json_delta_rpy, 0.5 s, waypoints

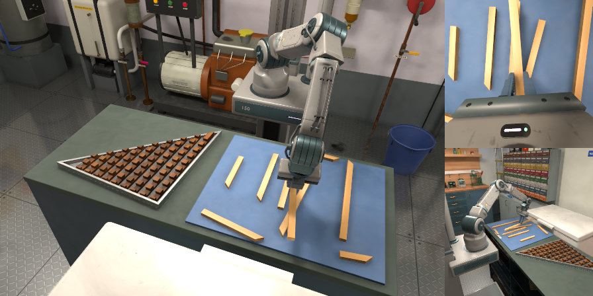R 550 201 78, -40 -9 -91, -17 99 -2, 18. Base. Camera 1286 243 791, -73 -27 -63, -35 94 0

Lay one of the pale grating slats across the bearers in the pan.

{"arm": {"position": {"x": 43.6, "y": -193.0, "z": 1.2}, "rotation": {"roll": -2.4, "pitch": -0.3, "yaw": 25.2}, "grip": 0.00}, "base": {"forward": -0.1, "left": 0.0, "turn_left": 0.0}}
